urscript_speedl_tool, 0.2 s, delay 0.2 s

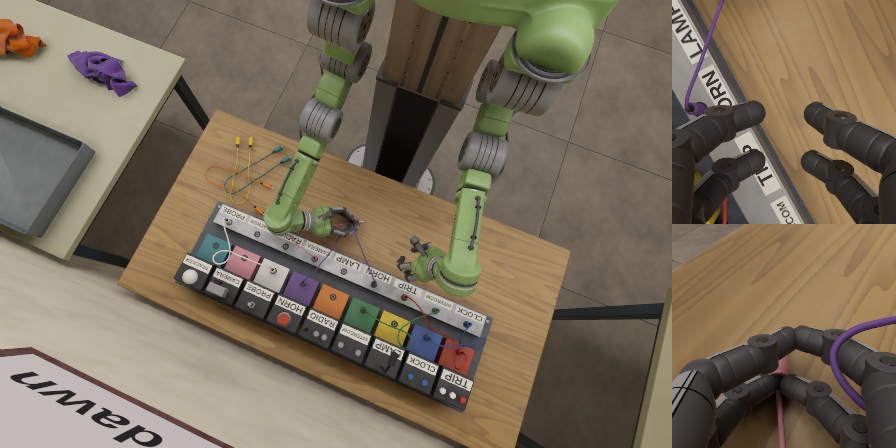R 52 1210 314, 88 47 9, 10 0 -99, 0, tips 18 3 144, 18 12 145, -18 4 146, -18 -13 147. L 211 1066 169, -21 94 27, 80 0 60, 24, tips 18 20 147, 18 -20 146, -18 -20 146, -18 20 147. Base. Camera 1237, 0 97 25, 100 0 0

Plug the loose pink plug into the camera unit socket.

speedl(in_tool([0.073, 0.008, -0.033, -0.03, -0.24, -0.01]), a=5) # right
rq_move(255) # right
set_thumb([0.000, 0.000, 0.000]) # right
set_index([0.000, 0.000, 0.000]) # right
set_middle([0.000, 0.000, 0.000]) # right
set_ring([0.000, 0.000, 0.000]) # right
speedl(in_tool([-0.002, -0.002, 0.001, 0.00, 0.00, 0.00]), a=5) # left
rq_move(207) # left
set_thumb([0.000, 0.000, 0.000]) # left
set_index([0.000, 0.000, 0.000]) # left
set_middle([0.000, 0.000, 0.000]) # left
set_ring([0.000, 0.000, 0.000]) # left
set_base([0.000, 0.000, 0.00])
